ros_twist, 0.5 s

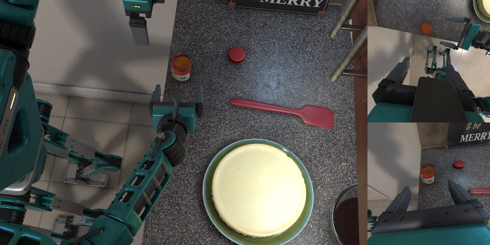R 457 161 997, -1 87 -49, 100 6 8, 94. L 381 226 1200, 0 0 -100, 0 -100 0, 94. Camera 521 -269 1926, -4 35 -94, 99 12 0

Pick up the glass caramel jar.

right_twist: {linear: {x: 0.007, y: 0.013, z: -0.017}, angular: {x: 0.10, y: 0.14, z: -0.06}}
right_gripper: {position: 0.094}
left_twist: {linear: {x: 0.000, y: 0.000, z: 0.000}, angular: {x: 0.00, y: 0.00, z: 0.00}}
left_gripper: {position: 0.094}
